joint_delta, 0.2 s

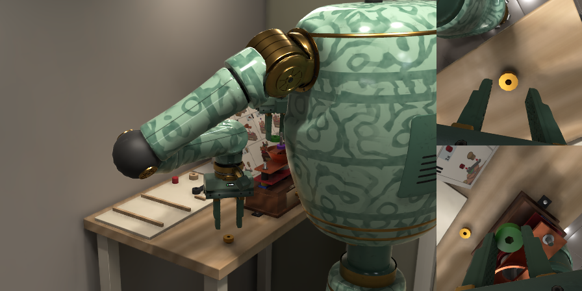R joints 58 16 -61 98 107 -138 -44, 440 -57 165, 3 0 -100, -29 -96 -1, 29. L joints 30 59 -71 136 74 -104 83, 236 227 52, -1 0 -100, 38 92 0, 40. Torso joints 396. Base. Camera -888 939 697, 81 -49 -32, -52 -85 0

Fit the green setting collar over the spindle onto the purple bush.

R574506448566618475632471 B500500500
